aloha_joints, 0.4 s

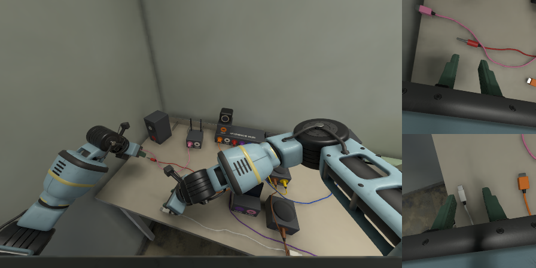R joints 96 10 -112 112 -132 45 53, 341 114 86, 21 53 -82, 93 -37 0, 45. L joints 42 36 -22 104 -138 89 11, 534 290 113, 45 -14 -88, -29 -96 1, 34. Torso joints 506. Base. Head 0 40. Camera 113 0 591, 76 0 -64, 0 -100 0
[0.727, 0.624, -0.383, 1.809, -2.410, 1.553, 0.192, 0.31, 1.684, 0.171, -1.956, 1.960, -2.296, 0.791, 0.923, 0.41, 0.506, 0.000, 0.000, 0.000, 0.001, 0.700]

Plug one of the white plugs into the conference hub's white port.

[0.726, 0.624, -0.383, 1.810, -2.409, 1.553, 0.192, 0.31, 1.644, 0.119, -1.988, 1.912, -2.322, 0.736, 0.875, 0.41, 0.506, 0.000, 0.000, 0.000, 0.002, 0.701]
